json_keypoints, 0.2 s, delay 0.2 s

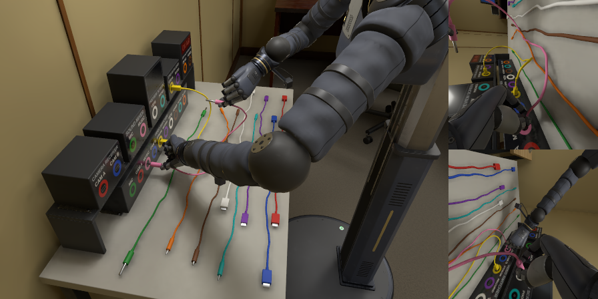R 428 -4 191, 79 0 -61, 0 100 0, 3, tips 13 34 124, 16 58 126, 7 45 64, -10 43 57, -21 42 52. L 574 145 50, 75 0 -66, 0 100 0, 0, tips 15 -36 125, 16 -52 126, 7 -43 68, -10 -40 60, -21 -39 55. Base. Camera 266 830 673, 15 -77 -61, -98 -19 0
{"right": {"points": [333.4, -4.2, 264.7, 428.2, -15.1, 191.1, 428.1, 7.5, 191.1], "thumb": [13.2, 33.6, 124.0], "index": [15.8, 57.6, 125.7], "middle": [6.7, 44.9, 64.2], "ring": [-10.3, 42.6, 57.4], "little": [-21.5, 41.6, 51.9]}, "left": {"points": [484.1, 145.1, 129.5, 573.8, 154.7, 49.8, 573.8, 134.7, 49.9], "thumb": [15.4, -36.0, 125.2], "index": [16.5, -51.8, 125.7], "middle": [6.5, -43.4, 67.7], "ring": [-9.6, -40.0, 60.0], "little": [-20.8, -39.3, 54.6]}, "base": [0.0, 0.0, 0.000]}

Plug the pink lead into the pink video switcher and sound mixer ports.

{"right": {"points": [335.2, -4.2, 264.1, 429.8, -13.7, 190.3, 429.7, 6.3, 190.3], "thumb": [14.8, 42.3, 121.4], "index": [16.7, 49.3, 123.0], "middle": [6.7, 44.9, 64.3], "ring": [-10.4, 42.6, 57.4], "little": [-21.0, 41.6, 52.0]}, "left": {"points": [500.6, 149.5, 130.9, 590.9, 160.0, 52.0, 590.9, 139.7, 51.9], "thumb": [17.0, -57.0, 118.0], "index": [19.9, -33.7, 118.3], "middle": [6.5, -43.4, 64.2], "ring": [-9.6, -41.0, 57.5], "little": [-20.9, -40.3, 52.2]}, "base": [0.2, 0.0, 0.000]}
